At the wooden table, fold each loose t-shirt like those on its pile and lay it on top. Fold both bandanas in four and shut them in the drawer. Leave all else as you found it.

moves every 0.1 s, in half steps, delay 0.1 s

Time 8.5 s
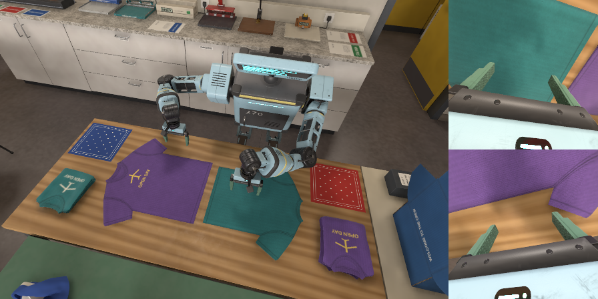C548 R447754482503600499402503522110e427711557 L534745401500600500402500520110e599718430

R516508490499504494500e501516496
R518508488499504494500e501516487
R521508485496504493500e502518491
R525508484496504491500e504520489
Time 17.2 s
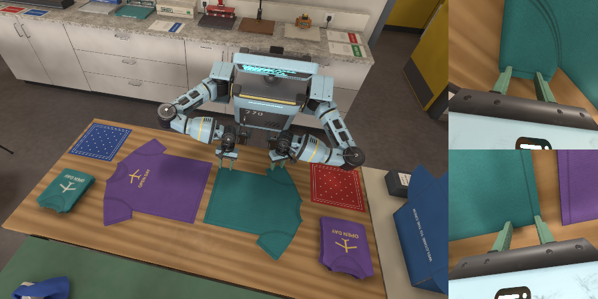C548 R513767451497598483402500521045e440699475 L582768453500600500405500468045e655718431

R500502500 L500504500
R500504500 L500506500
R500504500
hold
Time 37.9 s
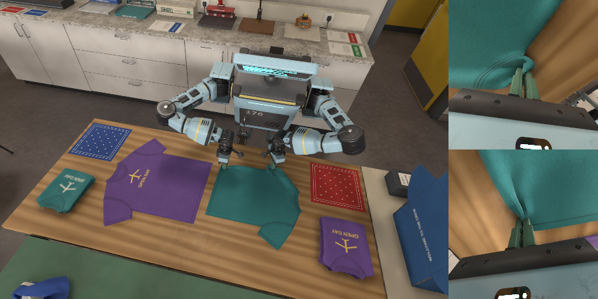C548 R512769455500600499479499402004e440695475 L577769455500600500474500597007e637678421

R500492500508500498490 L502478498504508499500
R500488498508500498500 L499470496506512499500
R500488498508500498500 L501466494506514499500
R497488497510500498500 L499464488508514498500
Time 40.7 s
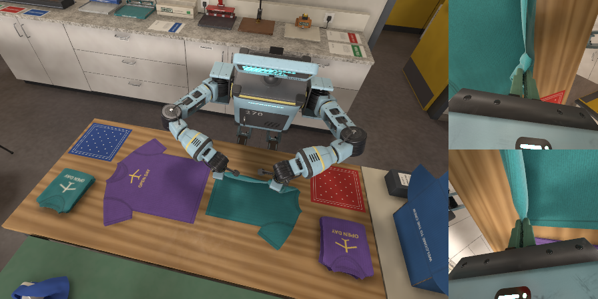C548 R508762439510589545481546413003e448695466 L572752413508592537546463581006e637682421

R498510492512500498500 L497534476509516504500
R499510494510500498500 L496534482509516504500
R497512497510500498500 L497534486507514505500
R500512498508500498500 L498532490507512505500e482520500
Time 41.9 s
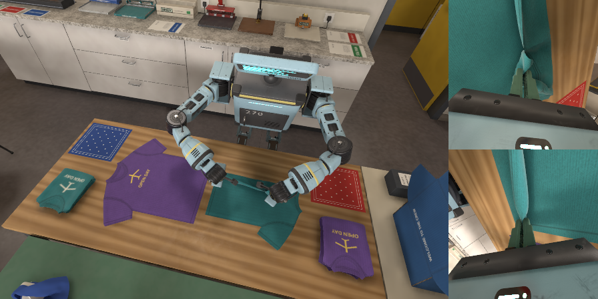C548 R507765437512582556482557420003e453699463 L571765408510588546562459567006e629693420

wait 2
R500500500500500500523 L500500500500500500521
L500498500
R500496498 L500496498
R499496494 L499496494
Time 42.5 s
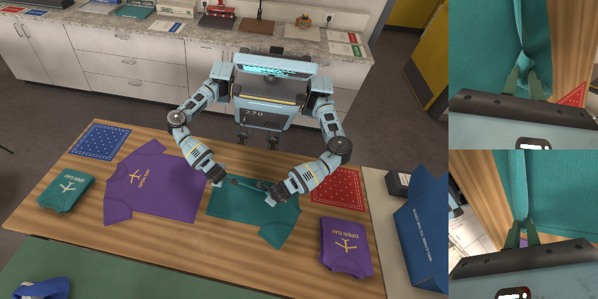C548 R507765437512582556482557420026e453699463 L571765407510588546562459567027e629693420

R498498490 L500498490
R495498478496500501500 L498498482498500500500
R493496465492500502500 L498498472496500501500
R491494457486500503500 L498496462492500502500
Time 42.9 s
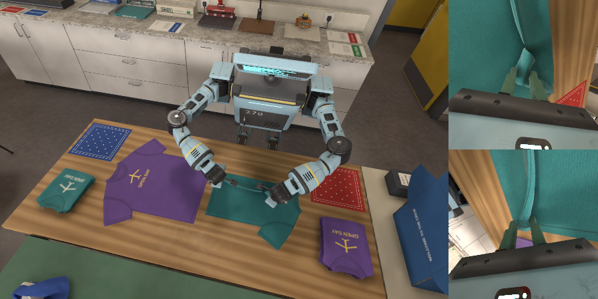C548 R506765434512583554482555419026e454699462 L571764404509589545562459567027e627693420

R488490453482500504500 L499494455490500502500
R487482458478500505500e496474501 L499486455486500503500
R487476468477500505500e487468507 L501478459482500504500
R486472474475500505500 L507470466480500504500
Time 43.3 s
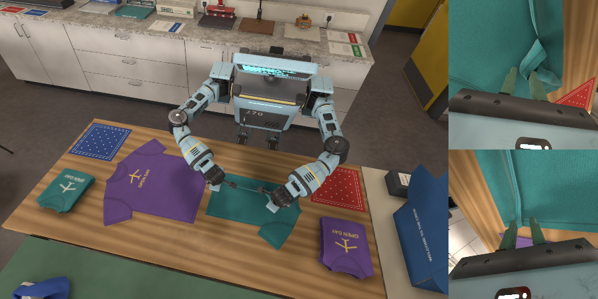C548 R504762424509590542481543412026e454694462 L571762395508593537563467570027e626691420

R486472474475500505500 L509468474480500504500e525464501
R487472476477500505500 L510468478482500504500
R489476478480500504500 L508472480484500503500
R490480482482500504500 L506476482486500503500
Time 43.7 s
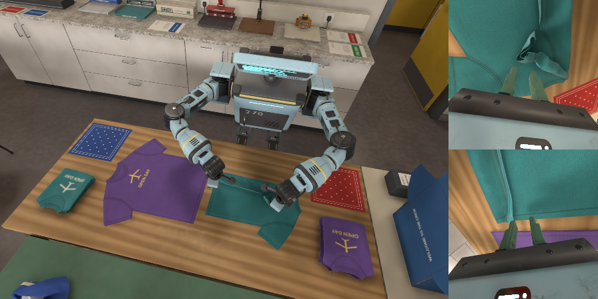C548 R501756419506597525480526406026e450689465 L573755389505597524564478574027e631684420

R493484485486500503500 L505480487488500502500
R496490491492500502500 L503488493
hold
hold
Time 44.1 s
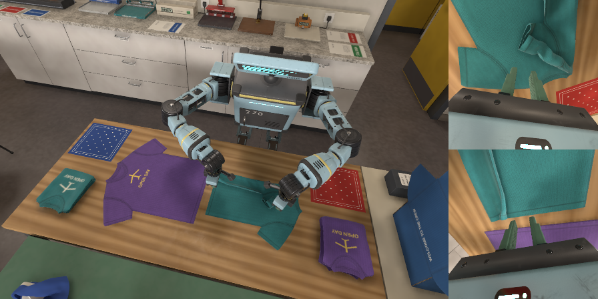C548 R500753416504599517479517404026e449687466 L574751387504598517564484575027e633682421

hold
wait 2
L498506511496504501510
L496512521495508503500
L496516528493510504500
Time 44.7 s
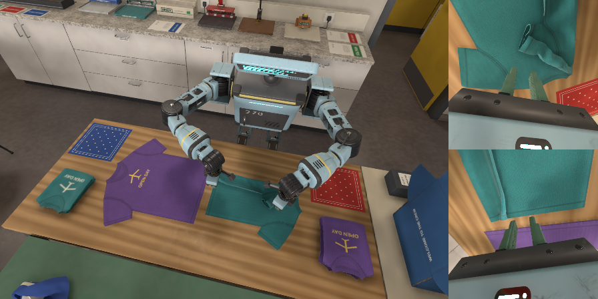C548 R500753416504599517479517404026e449687466 L573753388504599516566486574037e635682421

L493518532491512504500
L491520537490512502500e515492503
L490522539490514502500
L490522541489514504500
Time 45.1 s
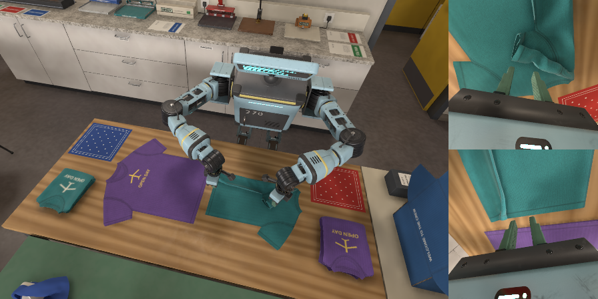C548 R500753416504599517479517404026e449687466 L572757396502600508572492569037e638681421

L492524539489514504500
L494530530492512502500
L496534521494510501500
L500532508
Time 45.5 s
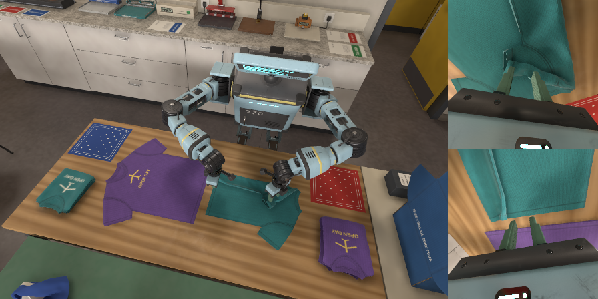C548 R500753416504599517479517404026e449687466 L570763403501600501579499561037e640683421

L505528497
L510516488
L513506483
L514500481
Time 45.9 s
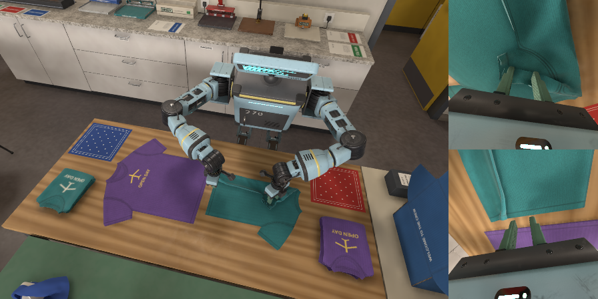C548 R500753416504599517479517404026e449687466 L571767402500600500580500560037e641686421

L514500481e504492501
L514500481e504492501
L514500481e511502502
L514500481e511504502
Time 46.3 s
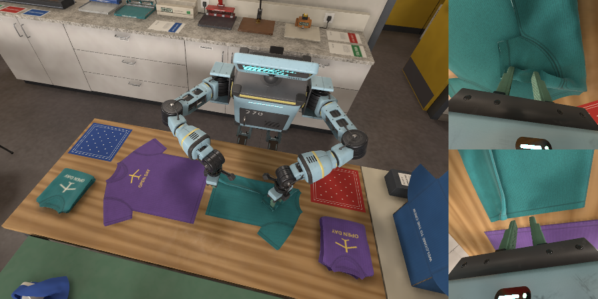C548 R500753416504599517479517404026e449687466 L574767398500600500580500560037e643685422

L513500483
L508500488
hold
hold
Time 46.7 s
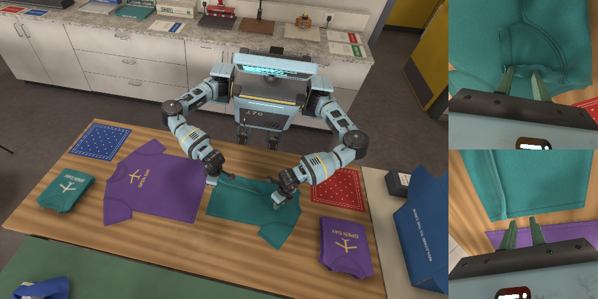C548 R500753416504599517479517404026e449687466 L577768395500600500580500560037e643686422

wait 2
L507500494
L514500487
L517500484
L517500486
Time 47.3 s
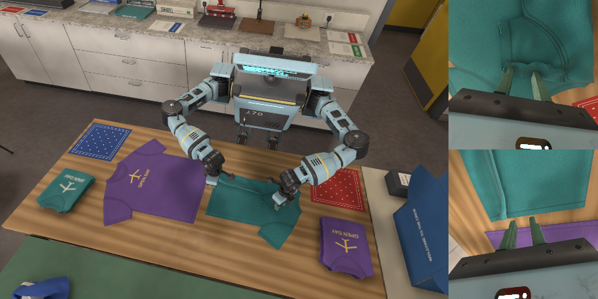C548 R500753416504599517479517404026e449687466 L578768393500600500580500560037e645686422

L516500486
L516498486
L517498484
L517498484
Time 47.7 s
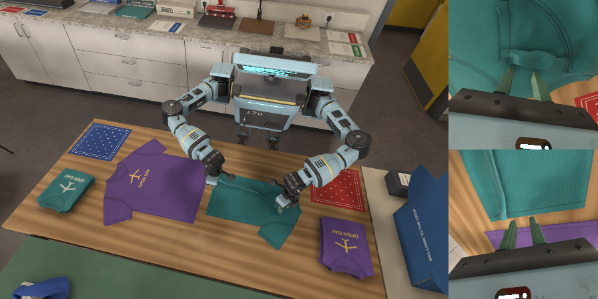C548 R500753416504599517479517404026e449687466 L582767390500600500580500560037e647686423

L516488486
L514474487
L514462481500496500500e509478504
L513458473500494500500e505478503
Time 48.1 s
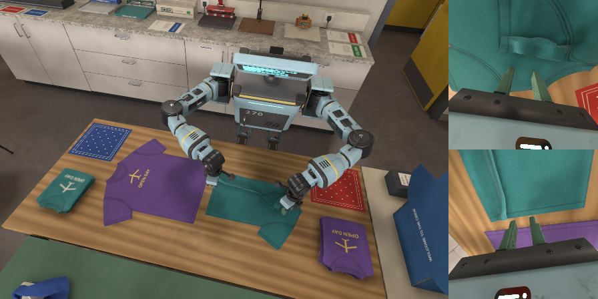C548 R500753416504599517479517404026e449687466 L586763387500600500580500561037e649684423

L509458467500492500500e496478501
L509460465500490500500e494486499
L506464468500490500500e492486500
L505474476500490500500
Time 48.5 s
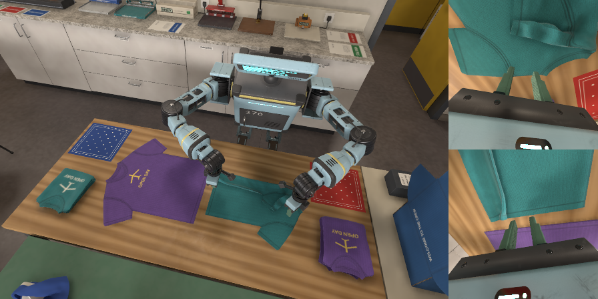C548 R500753416504599517479517404026e449687466 L588754380500600500575500566037e648680423

L503484485
hold
hold
hold
B504500500
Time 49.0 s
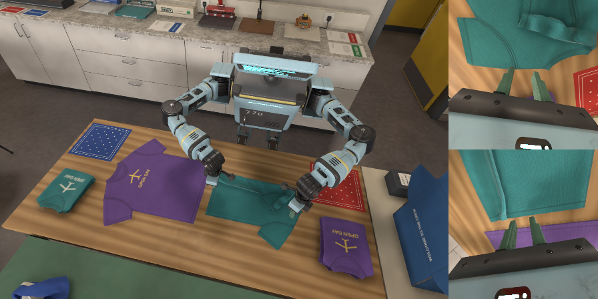C548 R500753416504599517479517404026e449687466 L588751377500600500573500568037e648679423

B516500500
B527500500
B530500500
B521500500
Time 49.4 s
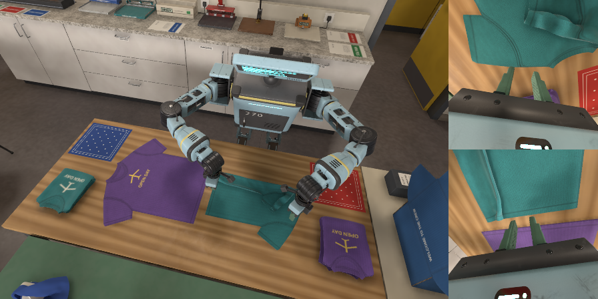C548 R498753409504599517479517404026e447687456 L587751369500600500573500568037e646679414

hold
hold
hold
hold
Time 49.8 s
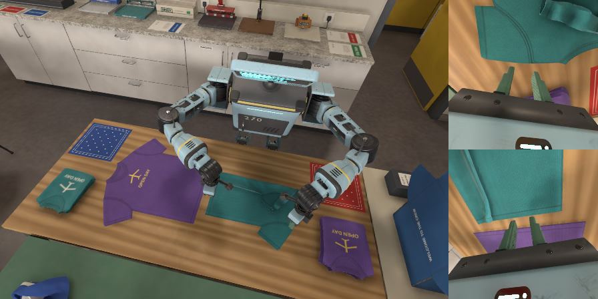C548 R498752406504599517479517404026e447687454 L586751366500600500573500568037e645679412

hold
hold
hold
R498504490496500501503 L489506494500498500500
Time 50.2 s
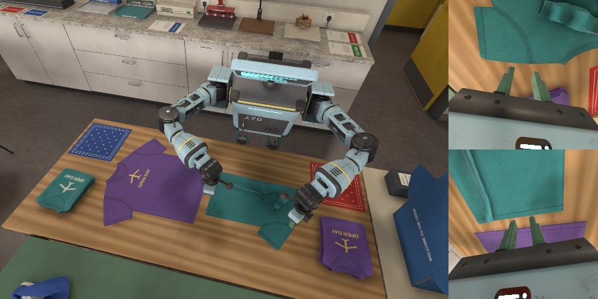C548 R497753405504599517479517404026e447687454 L586752366500600500573500568037e645679412

R497512478494500501500 L474514485
R496518470492500502500 L463518481500496500500
R495518466490500502500 L459520478500494500500
R494518462490500502500 L454522477500494500500
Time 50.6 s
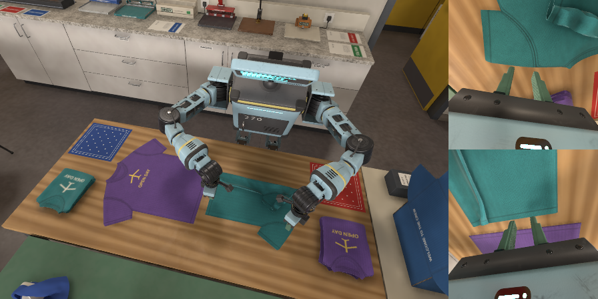C548 R497756400503599512479512403029e448689453 L580755363500600500571500570037e637683410

R496520460488500502500 L452524475500496500500
R494520460488500502500 L452524477500496500500
R494518464490498502500 L457522479500494500500
R496516470490498502500 L463518479
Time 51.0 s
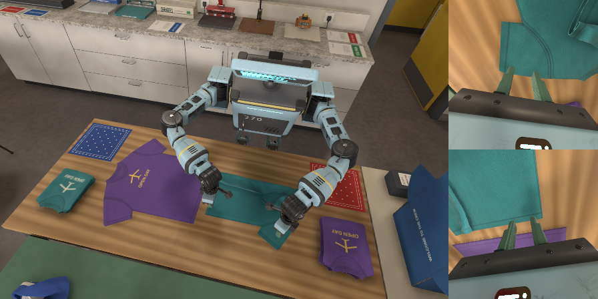C548 R495760391501600504479504402029e451691451 L570760357500600501569499573037e623688409

R497512476492500502500 L470514484498496500500
R497506486 L484506491
L495502497
R502500500
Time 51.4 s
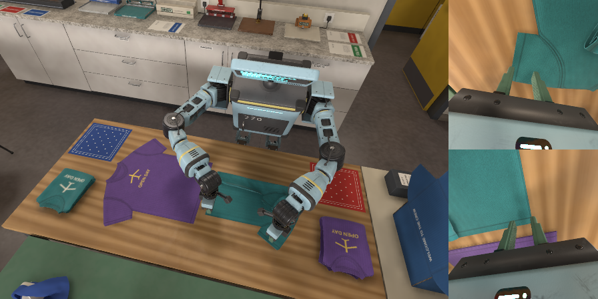C548 R495762387500600500479500402029e452692450 L565762355500600500567500575037e617691409

hold
hold
hold
R498508500e500496500 L501508496
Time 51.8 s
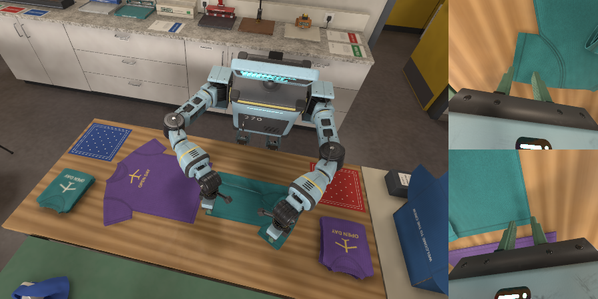C548 R495762387500600500479500402029e453692450 L565762355500600500567500575037e617691409

R496516501 L502516491
R496524501 L502524491
R496528501 L501526494500498500500
R498524500 L500526498
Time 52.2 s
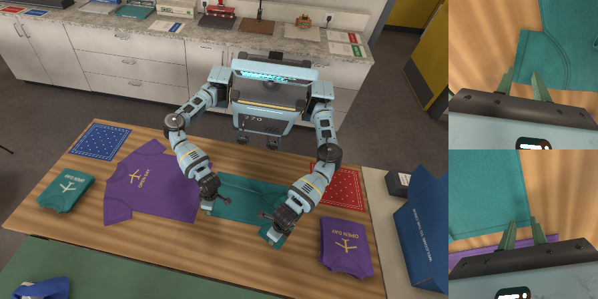C548 R494767387500600500479500402029e453694450 L565767353500600500566500575037e615694409

R500520500 L500520498
R500512500 L500512500e492498500
L500504500e496496499
hold
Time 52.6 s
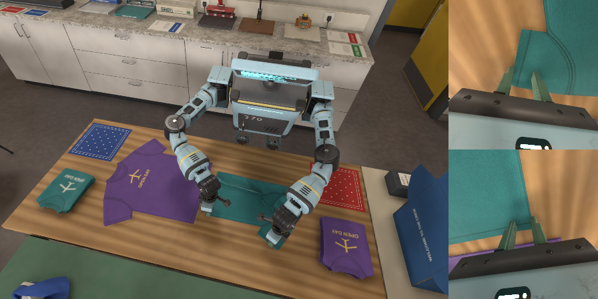C548 R494769387500600500479500402029e453695450 L565769353500600500566500575037e613695410

hold
R500502500500500500490 L500502500500500500490
R500502500498500500490 L500502500500500500490
R500502498498500500490 L500502500500500500490
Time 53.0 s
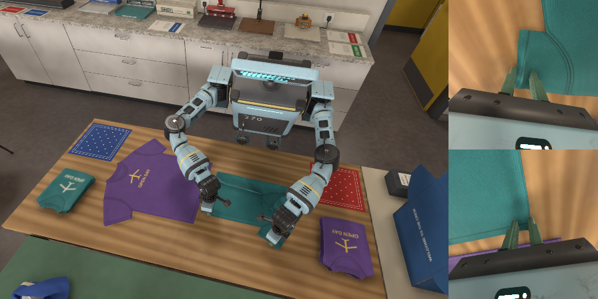C548 R494769388500600500480500402020e453695450 L565769353500600500566500575027e614695410

R500502498500500500490 L500502500500500500490
R500502498500500500490 L500502500500500500491
R500504500500500500495 L500502500502500500492
L500502500502500500495
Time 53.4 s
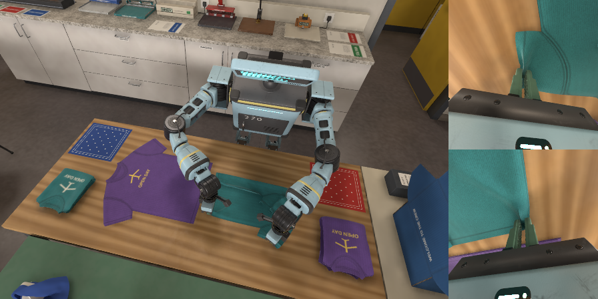C548 R494769387500600500480500402008e453695450 L565769353500600500566500575008e613695410

hold
hold
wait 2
R498502498500500500490
hold
